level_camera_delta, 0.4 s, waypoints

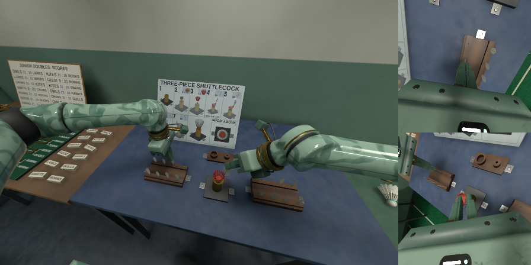R 101 359 249, -50 79 36, 84 34 42, 10. L -116 425 331, 12 99 -2, -21 0 -98, 0. Base. Camera 1353, 0 66 75, 100 0 0

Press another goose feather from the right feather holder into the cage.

R528483500500487492506 L551429497489505508500 B500500500
